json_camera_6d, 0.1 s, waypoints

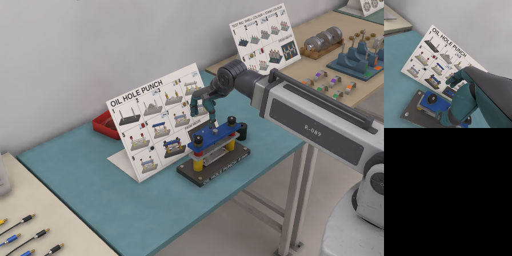R 34 -33 1449, 0 82 57, -61 -45 65, 64, tips 14 9 122, 24 88 123, 6 89 123, -9 31 74, -18 30 66. Base. Camera 1858, 0 -82 -57
{"arm": {"position": [0.034, -0.033, 1.449], "rotation": [-0.790, 0.347, -0.506, -0.614, -0.449, 0.649], "gripper": 0.064, "thumb": [0.014, 0.009, 0.122], "index": [0.024, 0.088, 0.123], "middle": [0.006, 0.089, 0.123], "ring": [-0.009, 0.031, 0.074], "little": [-0.018, 0.030, 0.066]}, "base": [0.000, 0.000, 0.000]}

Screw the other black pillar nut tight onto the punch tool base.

{"arm": {"position": [0.038, -0.044, 1.437], "rotation": [-0.696, 0.400, -0.596, -0.718, -0.396, 0.572], "gripper": 0.072, "thumb": [0.015, 0.005, 0.122], "index": [0.024, 0.090, 0.123], "middle": [0.007, 0.092, 0.123], "ring": [-0.009, 0.031, 0.076], "little": [-0.018, 0.031, 0.067]}, "base": [0.000, 0.000, 0.000]}
